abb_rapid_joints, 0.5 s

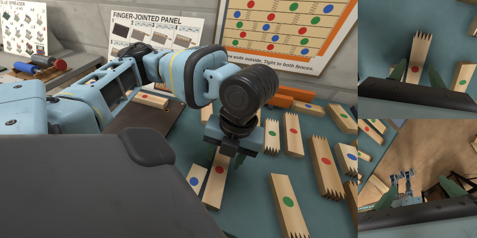R joints 39 130 33 119 145 -99 43, 305 -306 1158, 0 0 -100, 0 -100 0, 110. L joints 115 49 -76 130 93 -99 114, 393 188 892, 0 -1 -100, 55 -84 0, 55. Torso joints 337. Base. Head 57 44. Camera 181 69 1241, 39 61 -69, 84 -54 0
T_ROB_R: MoveAbsJ [38.9,129.9,32.8,118.5,144.6,-98.5,42.8], vmax, fine, tool0;
T_ROB_R: g_MoveTo 110.0;
T_ROB_L: MoveAbsJ [115.2,48.9,-76.3,130.0,92.5,-99.0,114.1], vmax, fine, tool0;
T_ROB_L: g_MoveTo 55.3;
Set_torso [336.9];
Set_base [0.0,0.0,0.0];
Set_head [57.2,43.8];

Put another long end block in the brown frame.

T_ROB_L: MoveAbsJ [112.2,49.7,-78.0,130.4,88.4,-97.1,113.8], vmax, fine, tool0;
Set_base [0.0,-0.1,0.0];
